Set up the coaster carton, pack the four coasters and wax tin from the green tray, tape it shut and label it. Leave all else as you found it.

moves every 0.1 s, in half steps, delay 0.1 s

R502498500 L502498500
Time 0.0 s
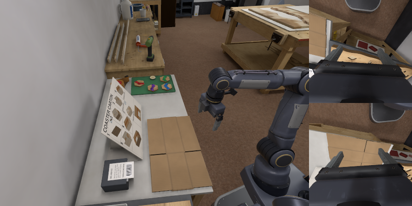C543 R559641369500600500534500406110e637585369 L562645262500600500534500406110e636588238

R502496500 L502496500
R502488500e500490500 L502488500e500488500
R504476499e500476500 L504476497e502476500
R504466499e500464500 L504466497e502464500
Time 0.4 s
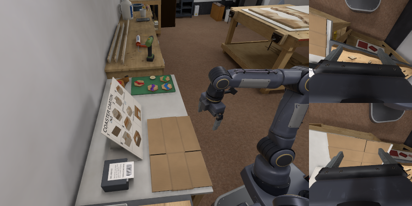C543 R559639369500600500534500406110e637585369 L562643262500600500534500406110e636588238

R504458497e500460500 L504458499e500460500
R502450498e498460500 L502450500e498460500
R502446500e498460500 L502448500e498460500
R502452500e500458500 L502454500e500460500
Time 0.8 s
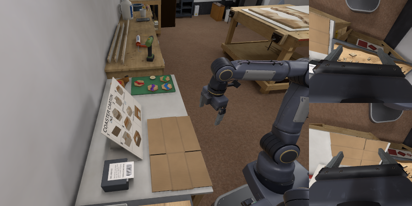C543 R559629369500600500534500406110e637576369 L562633262500600500534500406110e636579238

R502460500e500460500 L502460500e500460500
R502458500e500458500 L502458498e500460500
R504456499e500458500 L504458497e500458500
R504456497e500458500 L504456499e500458500
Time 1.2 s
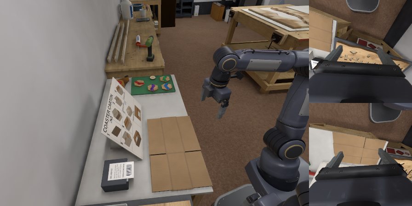C543 R559620369500600500534500406110e637567369 L562624262500600500534500406110e636570238

R504456497e500458500 L502456500e500458500
R502460500e500458500 L502460500e500460500
R502460500e500460500 L502460500e500460500
R502458500e500460500 L504458499e500460500
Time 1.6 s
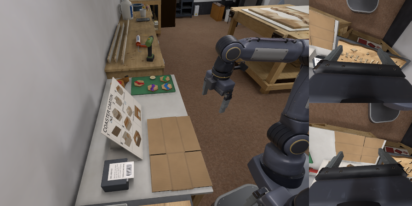C543 R559611369500600500534500406110e637558369 L562615262500600500534500406110e636561238

R504458499e500460500 L504458497e500460500
R504458499e500458500 L504458497e500458500
R502458498e500458500 L502458500e500458500
R502456498e498458500 L502458500e500460500
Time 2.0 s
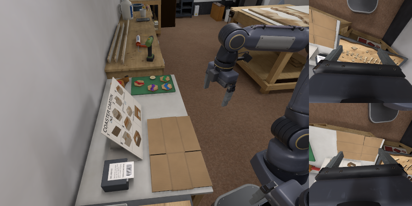C543 R559602369500600500534500406110e637549369 L562606262500600500534500406110e636552238

R502456500e500458500 L502458500e500458500
R504458499e500458500 L504460499e500458500
R504462499e500458500 L504462499e500458498
R504472499e500460500 L504470497e500462498
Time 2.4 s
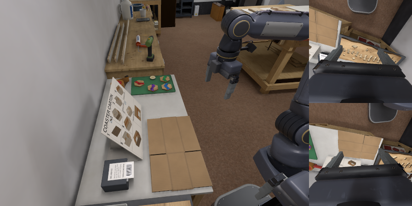C543 R559593369500600500534500406110e637540369 L562597262500600500534500406110e636543238

R504482499e500476500 L502482498e500476500
hold
hold
R502498498 L504498499
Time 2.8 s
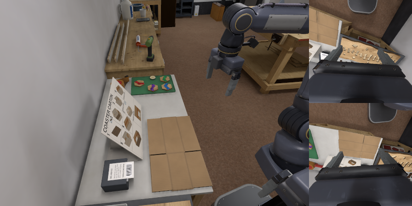C543 R559590369500600500534500406110e638534369 L562594262500600500534500406110e636537238

hold
hold
B499499500
B497493499
B493482496
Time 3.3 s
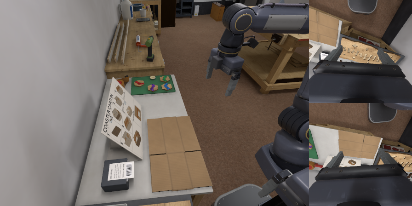C543 R559590369500600500534500406110e637535369 L562594262500600500534500406110e636537238

B488470494
B484461492
B481454491
B478446489
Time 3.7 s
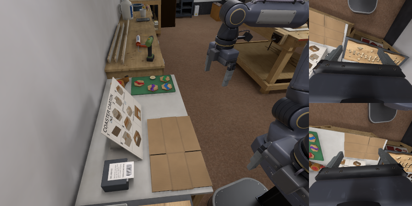C543 R561590387500600500532500405110e639535382 L562594280500600500532500405110e636537251

B476442489
B476442488
B476441488
B478445489
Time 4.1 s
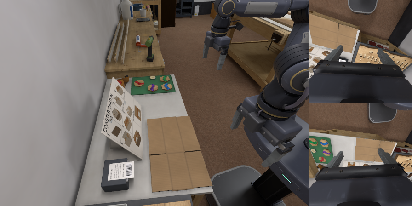C543 R566590418500600500528500404110e644535410 L563594311500600500528500404110e636537279

B479449490
B482455491
B486465493
B490476495
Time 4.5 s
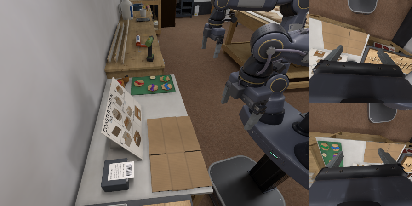C543 R571590444500600500526499403110e648535434 L564594337500600499526499403110e636537304

B494486497
hold
hold
hold
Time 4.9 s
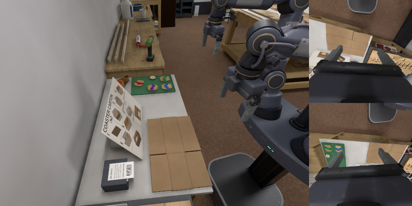C543 R572590449500600500525500403110e650535442 L565594343500600500525500403110e637537312

hold
hold
hold
hold
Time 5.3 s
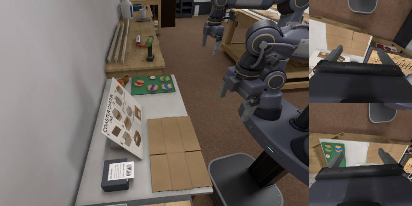C543 R572590450500600500525500403110e650535442 L565594343500600500525500403110e636537312

R494512489 L495514493500510500495
R480532479500502500495 L486532488500522500490
R463556464500504500500 L474554482500536500500
R451574454500504500500 L466570480500546500485
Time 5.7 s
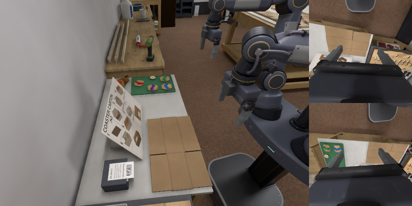C543 R568595447500600500524500403110e647535442 L562599341500600500514500401103e635538311

R446584449500506500505 L461582475500552500500
R443588446500506502495 L458584473500556502495
R445586447500506502500 L461582475500556502500
R445586447500506502500 L461584475500556502495
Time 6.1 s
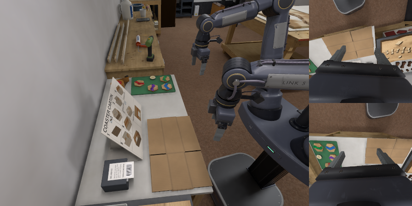C543 R556614436501600500520500402100e633536443 L553617336500600500473500404090e626543309

R443586448500504502500 L459584475500556500500
R443586446498504502495 L458582473500556500490
R443586446498506502500 L459582475500556502500
R441586448500506502500 L461584475500556502495
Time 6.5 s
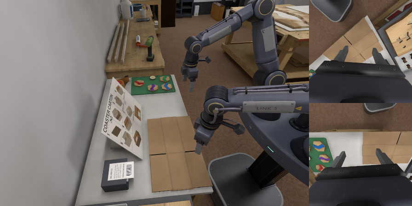C543 R543634424501600500516500401095e614541441 L543636331501600500436500423075e615552306

R441588448500506502500 L458586473500556502500
R441588448500506502495 L458586473500556500495
R444584450500506502500 L461584477500554500500
R448582451 L463584478500550502495
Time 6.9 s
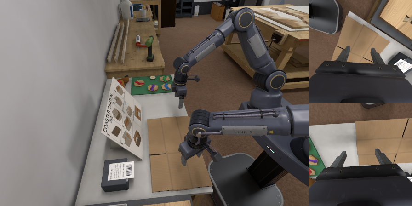C543 R530654413501600500512500401090e594551435 L533655326501600500410501457065e604565303

R456578460500504502500 L470580479500542502500
R463576468500504502500 L474576482500536502500
R476568478 L482568489500526502500
R487564486498502502500 L491564494500514502500
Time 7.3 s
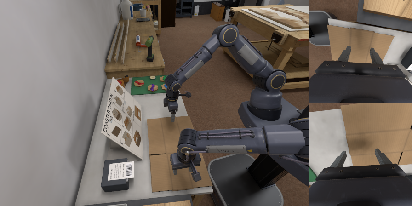C543 R520671405501600501509501400090e580563428 L526673322500600500401500487060e595580301

R495560493 L497558496500506500500
R498556498 L500552498500504500500
R500542500 L502540498
R502526502 L502526500
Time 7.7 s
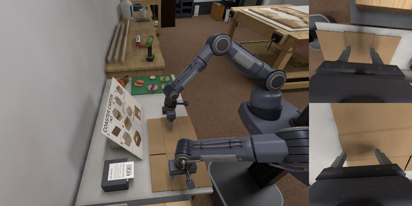C543 R519685403500600500508500400090e573572425 L525686321500600500400500492060e592589302

R504512499 L504512499
R502502500
L502498500
hold
hold
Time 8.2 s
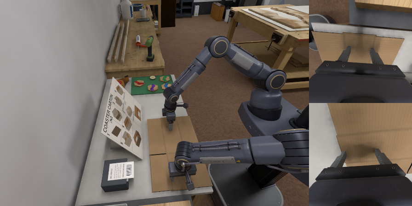C543 R519687403500600500508500400090e572574425 L525688321500600500400500492060e591591302

hold
R504496499 L504498499
L506496499
R504496499 L504496499
hold
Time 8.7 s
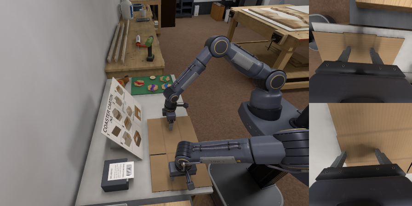C543 R519687403500600500508500400090e572574425 L526688321500600500400500492060e591591302

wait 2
R502500500 L502500500
R502504500 L504504499
R502508500 L504508499
R502508500 L502510500
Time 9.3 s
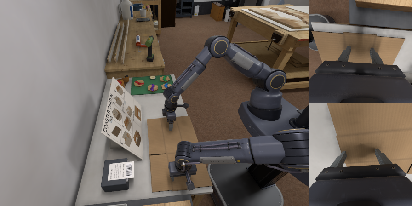C543 R519688403500600500508500400090e572574425 L526689321500600500400500492060e591591302

R502508500 L502508500
R502508500 L502508500
R502508500 L504508499
R502498500 L502498500
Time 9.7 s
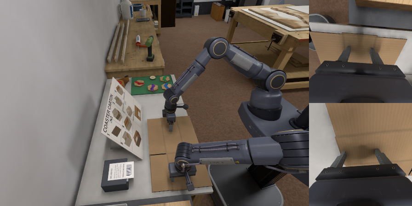C543 R519690403500600500508500400090e571576424 L525691321500600500400500492060e591592302

hold
hold
hold
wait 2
R504498497 L506500497
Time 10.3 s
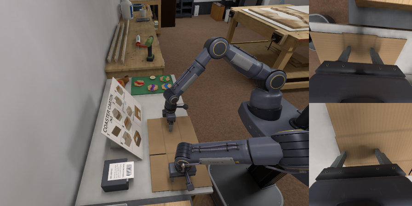C543 R519690403500600500508500400090e571576424 L525691321500600500400500492060e591592302

L506500499500498500500
R501498514 L503502514
R498498533 L499500529
R497486537498500498500 L501490514
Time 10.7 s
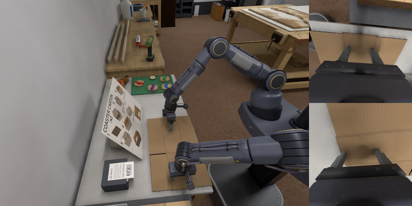C543 R519689405500600500508500400090e571575425 L525691323500600500400500491060e591592302

R498472533496500499500 L503478483502500502500
R498476533494500499500 L505480450507500503500
R501490536494500499500 L508492433508500500500
R499498529494500499500 L508500444
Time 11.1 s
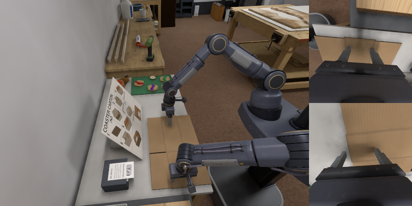C543 R518686413501600496508496400090e573574431 L526688318499600503400500491060e592590300

R499498518494500501500 L505500464502500502500
R500498510 L503498483502500502500
R503498504500500500500
hold
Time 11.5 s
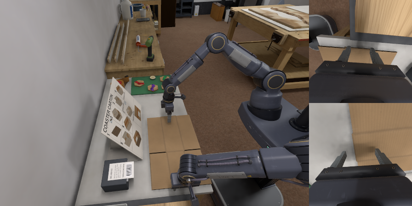C543 R517686417500600493508493401090e574575436 L526688311499600505400500491060e594590293

L502500500
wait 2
R503502495 L504502497
R504506489 L505508495
R507512482 L506516491
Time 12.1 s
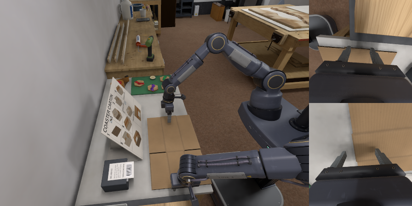C543 R518686417501600493508493401090e574575436 L526688311499600505400500491060e594590293

R508516476 L508518490500502500500
R507512474498500500500 L508514499
R506506477 L503506507
R504502479 L501500514
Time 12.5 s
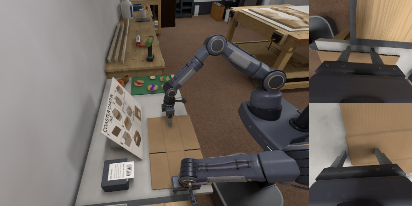C543 R519689412501600493508493401090e573576434 L527692309499600505400500492060e593592292

R503498481 L501500516
R502498479 L500500520
R504498479 L500498522502500500500
R504494479
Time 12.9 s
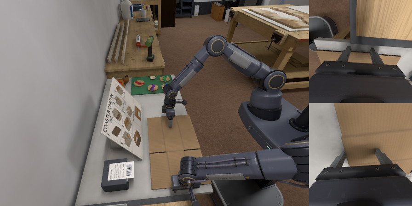C543 R519690410501600494508494400093e572576432 L527692310500600503400500492060e593592294

R504492479496498499507
R504486479
R503480481
R503474483
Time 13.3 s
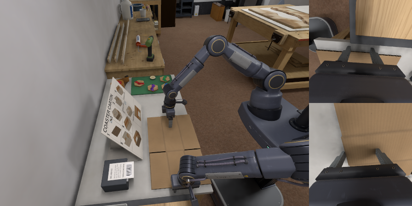C543 R519689410501600496508495400094e572575431 L527692310500600502400500492060e593592294

R503470485492500500500
R504466487
R504466489
R504472489
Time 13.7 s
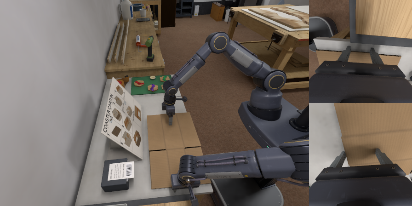C543 R519683410501600494508494401093e575572432 L527692311500600503400500492060e593592294

R502480489
R502490491
hold
L502498512
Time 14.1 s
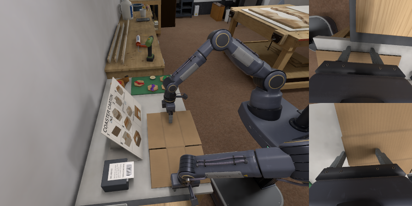C543 R519679410501600493508493401092e576570433 L527692312500600503400500492060e592592294

hold
R504496491
R504488491 L503498514
R502478491 L501496516
R502462491496500501500 L500494522
